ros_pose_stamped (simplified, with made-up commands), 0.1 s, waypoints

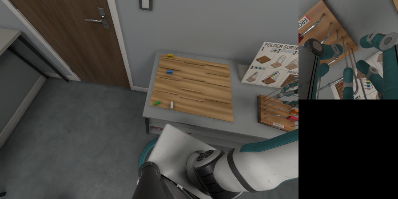R 595 -277 192, 15 5 -99, 97 19 16, 32, tips 0 -27 146, 41 -13 147, 13 18 147, -13 18 147, -41 -13 146. Base. Camera -5 215 765, 37 21 -90, 49 -87 0
pose: {position: {x: 0.5954, y: -0.2769, z: 0.1916}, orientation: {x: 0.632, y: 0.771, z: 0.069, w: 0.041}}
gripper: {position: 0.0317}
thumb: {thumb_x: 0.0000, thumb_y: -0.0270, thumb_z: 0.1465}
index: {index_x: 0.0406, index_y: -0.0134, index_z: 0.1465}
middle: {middle_x: 0.0130, middle_y: 0.0180, middle_z: 0.1466}
ring: {ring_x: -0.0130, ring_y: 0.0182, ring_z: 0.1468}
little: {little_x: -0.0407, little_y: -0.0132, little_z: 0.1463}
base: {forward: 0.0000, left: 0.0000, turn_left: 0.000}

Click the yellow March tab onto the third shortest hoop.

pose: {position: {x: 0.6068, y: -0.2119, z: 0.1926}, orientation: {x: 0.630, y: 0.772, z: 0.069, w: 0.037}}
gripper: {position: 0.0320}
thumb: {thumb_x: 0.0000, thumb_y: -0.0277, thumb_z: 0.1462}
index: {index_x: 0.0403, index_y: -0.0126, index_z: 0.1470}
middle: {middle_x: 0.0130, middle_y: 0.0182, middle_z: 0.1465}
ring: {ring_x: -0.0130, ring_y: 0.0183, ring_z: 0.1468}
little: {little_x: -0.0408, little_y: -0.0133, little_z: 0.1462}
base: {forward: 0.0002, left: -0.0003, turn_left: 0.000}
